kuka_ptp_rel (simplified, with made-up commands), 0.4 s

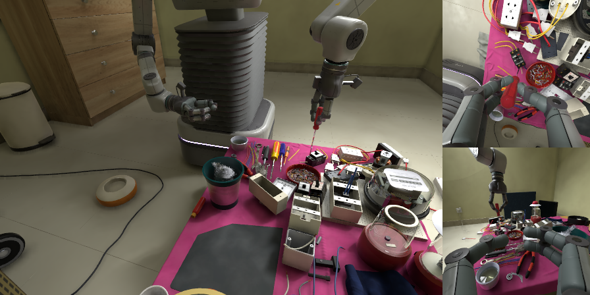R joints 16 21 -35 106 108 -43 -12, 439 89 446, 17 98 0, 98 -17 0, 21, tips 0 -20 129, 12 18 130, -12 19 130. L joints 28 98 -51 135 60 -49 -116, 395 419 436, -9 -6 -99, 97 23 -10, 3, tips 0 8 143, 12 -12 145, -12 -11 146. Torso joints 10. Camera 1080 348 750, -79 -29 -55, -32 95 -4

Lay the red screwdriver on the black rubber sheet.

R: GRIP(21.8)
L: PTP_REL {A1 0.89, A2 2.14, A3 0.72, A4 1.96, A5 1.84, A6 -0.78, A7 1.75}
L: GRIP(0.0)
L: SET_thumb({thumb_x 0.0, thumb_y 7.2, thumb_z 5.4})
L: SET_index({index_x 0.0, index_y -5.4, index_z 3.4})
L: SET_middle({middle_x 0.0, middle_y -6.3, middle_z 4.0})
